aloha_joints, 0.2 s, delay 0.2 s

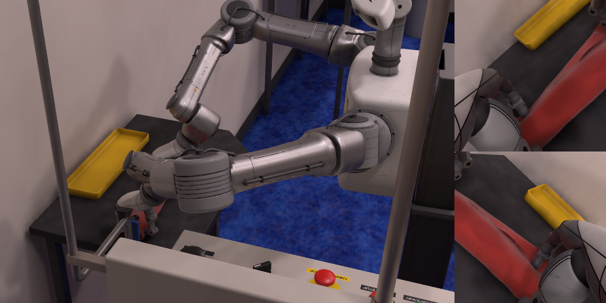R joints 97 27 -100 94 -123 59 -87, 602 62 7, 0 0 -100, 99 17 0, 26, tips 15 21 122, 17 80 124, 7 47 80, -11 44 72. L joints 83 72 -98 108 -124 40 -116, 605 261 7, 0 0 -100, -98 19 0, 25, tips 15 -22 122, 17 -79 124, 7 -47 80, -11 -43 72. Torso joints 631. Base. Camera 49 1444 1067, 22 -81 -54, -96 -26 1
[1.451, 1.258, -1.718, 1.886, -2.170, 0.705, -2.033, 0.24, 0.015, -0.022, 0.122, 0.017, -0.079, 0.124, 0.007, -0.047, 0.080, -0.011, -0.043, 0.072, 1.699, 0.475, -1.744, 1.638, -2.148, 1.027, -1.510, 0.25, 0.015, 0.021, 0.122, 0.017, 0.080, 0.124, 0.007, 0.047, 0.080, -0.011, 0.044, 0.072, 0.631, 0.000, 0.000, 0.000]

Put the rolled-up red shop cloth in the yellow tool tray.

[1.443, 1.254, -1.718, 1.881, -2.178, 0.701, -2.030, 0.09, 0.016, -0.036, 0.119, 0.019, -0.061, 0.118, 0.007, -0.047, 0.077, -0.011, -0.043, 0.069, 1.694, 0.471, -1.746, 1.635, -2.154, 1.025, -1.508, 0.09, 0.016, 0.036, 0.119, 0.020, 0.061, 0.118, 0.007, 0.047, 0.077, -0.011, 0.044, 0.069, 0.631, 0.000, 0.000, 0.000]
